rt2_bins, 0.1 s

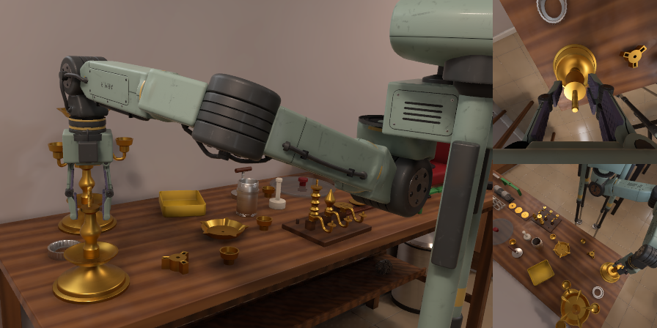R 709 250 158, 0 0 -100, -65 -76 0, 44. Base. Camera 42 813 467, 49 -84 -24, -85 -52 6

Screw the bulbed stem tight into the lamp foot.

0 128 128 128 128 128 170 162 128 128 128
